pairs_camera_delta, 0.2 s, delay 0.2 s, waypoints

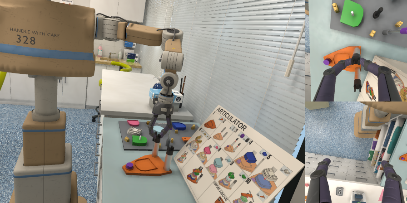R -562 -206 645, -15 94 30, 93 3 36, 126, tips 0 -74 146, 0 74 147. L 23 139 898, -18 94 29, 86 1 51, 13, tips 0 15 144, 0 -15 145. Base. Camera 509, 15 -94 -30

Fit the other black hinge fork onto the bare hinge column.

R: position x=+0 y=+0 z=+0 rotation rx=+0.0 ry=+0.0 rz=+0.1 | L: position x=-3 y=+13 z=+6 rotation rx=+0.4 ry=+0.1 rz=+0.0 grip=-13 thumb thumb_x=+0 thumb_y=-26 thumb_z=-15 index index_x=+0 index_y=+39 index_z=-25 | base forward=+0 left=+0 turn_left=-0.1
